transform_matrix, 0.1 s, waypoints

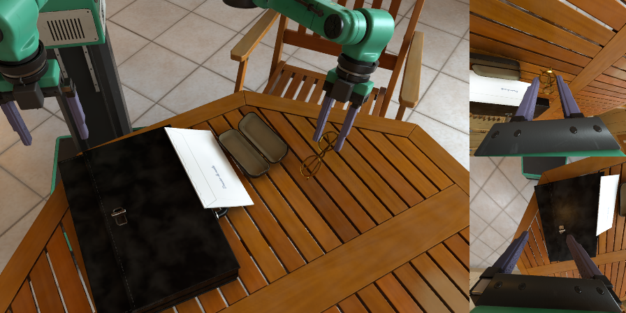R 474 68 980, 0 0 -100, 0 100 0, 80. L 451 561 848, 31 -27 -91, 69 72 2, 36. Camera 1025 280 1556, -62 10 -78, 16 99 0
right matrix: -1.000 -0.001 -0.002 0.474 -0.001 1.000 -0.003 0.068 0.002 -0.003 -1.000 0.980; gripper: 0.080
left matrix: -0.655 0.691 0.306 0.451 0.637 0.723 -0.268 0.561 -0.406 0.019 -0.914 0.848; gripper: 0.036

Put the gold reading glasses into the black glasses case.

right matrix: -1.000 -0.001 -0.001 0.475 -0.001 1.000 -0.001 0.069 0.001 -0.001 -1.000 0.980
left matrix: -0.159 0.985 0.072 0.432 0.907 0.174 -0.383 0.504 -0.390 0.004 -0.921 0.848; gripper: 0.029
